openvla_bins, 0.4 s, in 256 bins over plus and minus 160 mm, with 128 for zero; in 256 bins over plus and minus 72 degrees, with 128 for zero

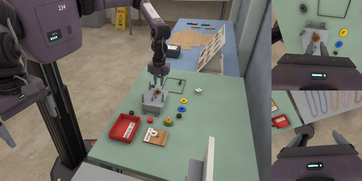R -264 91 503, 5 81 58, -53 51 -68, 110. L 127 -42 1081, 5 81 58, 94 15 -31, 24. Base. Camera 711, -5 -82 -58

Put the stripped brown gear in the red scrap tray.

128 128 128 128 128 128 255 124 131 130 128 128 128 55 128 128 128
